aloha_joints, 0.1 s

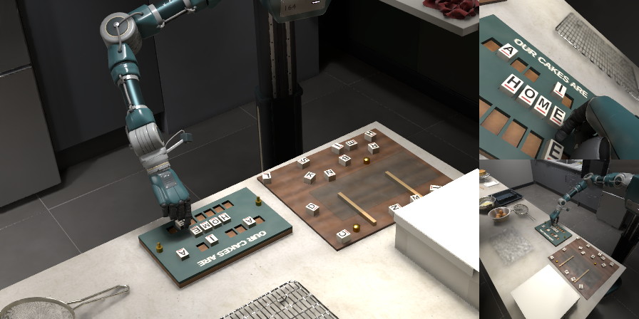R joints 9 76 -38 83 97 -25 -29, 468 -466 41, 1 0 -100, 96 26 1, 20, tips 15 23 124, 15 71 126, 7 44 64, -10 42 57, -22 41 52. Torso joints 889. Base. Camera 1990 -693 1268, -80 21 -57, 30 95 -7
[0.154, 1.327, -0.659, 1.447, 1.699, -0.433, -0.499, 0.21, 0.015, 0.023, 0.124, 0.015, 0.071, 0.126, 0.007, 0.044, 0.064, -0.010, 0.042, 0.057, -0.022, 0.041, 0.052, 0.889, 0.000, 0.000, 0.000]

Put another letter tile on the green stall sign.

[0.152, 1.351, -0.654, 1.471, 1.703, -0.438, -0.484, 0.26, 0.015, 0.020, 0.124, 0.015, 0.074, 0.126, 0.006, 0.043, 0.072, -0.010, 0.040, 0.062, -0.022, 0.039, 0.056, 0.889, 0.000, 0.000, 0.000]
